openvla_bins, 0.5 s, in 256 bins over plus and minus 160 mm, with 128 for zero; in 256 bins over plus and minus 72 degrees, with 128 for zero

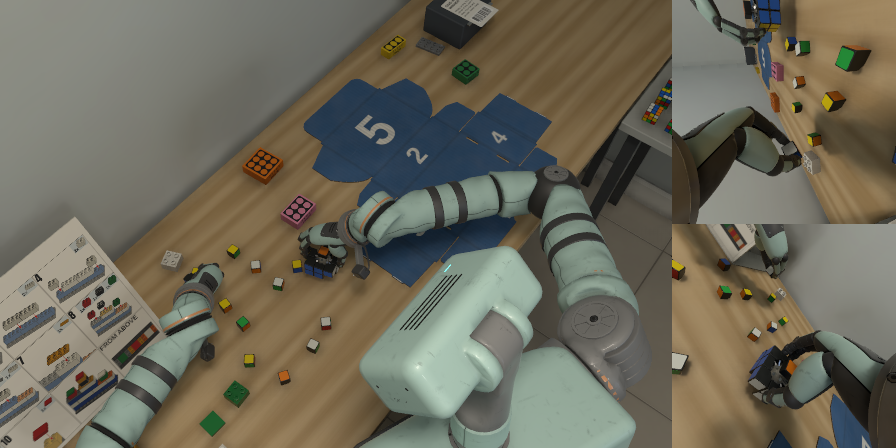R -21 63 1284, 0 54 84, -91 -35 22, 51, tips 11 10 104, 20 73 105, 6 74 105. L -258 101 1257, -56 1 83, -60 69 -41, 7, tips 13 -25 105, 13 -51 106, 5 -37 53. Base. Camera 1185, -1 -54 -84

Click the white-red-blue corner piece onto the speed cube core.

129 159 138 128 129 129 195 128 112 128 129 139 128 128 140 128 128 128 128 128 128 128 0 128 128 128 128 128 128 128 128 128 128 128 128
